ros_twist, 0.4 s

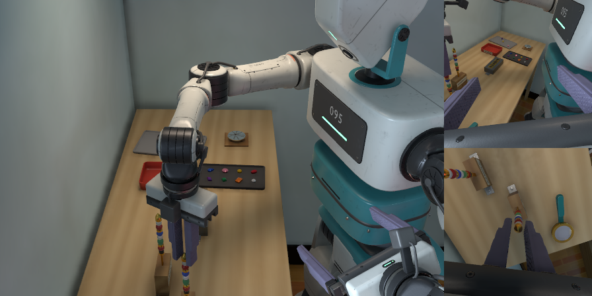R 498 68 1029, 0 0 -100, -63 78 0, 21. L 279 258 1180, -6 -95 -32, -96 -4 29, 128. Base. Camera 677 799 1780, -28 -79 -55, -94 34 -1

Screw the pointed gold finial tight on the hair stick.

right_twist: {linear: {x: 0.000, y: 0.000, z: 0.000}, angular: {x: 0.00, y: 0.00, z: 0.01}}
right_gripper: {position: 0.000}
left_twist: {linear: {x: 0.000, y: 0.000, z: 0.000}, angular: {x: 0.00, y: 0.00, z: 0.00}}
left_gripper: {position: 0.128}
cmd_vel: {linear: {x: 0.000, y: 0.000}, angular: {z: 0.000}}
